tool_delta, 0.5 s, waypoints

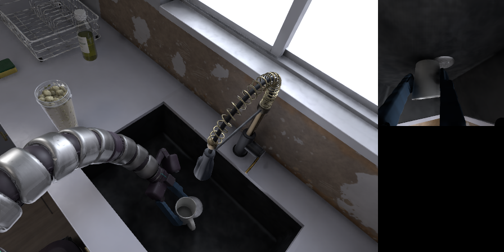R 106 966 343, 67 71 -24, 34 0 94, 78. Camera 1714, 10 80 59, 99 -12 0

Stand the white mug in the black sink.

R504498504500500500538
